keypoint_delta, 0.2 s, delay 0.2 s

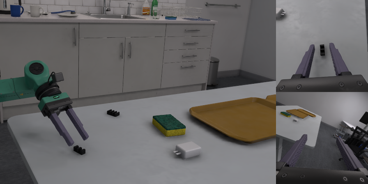R -261 172 177, 85 7 52, 51 -31 -80, 80. L -140 387 777, 61 60 -51, -64 0 -77, 40. Camera 426, 2 30 95, 100 -6 0

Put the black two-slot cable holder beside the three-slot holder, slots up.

R500500500 L502502499498502500498502499
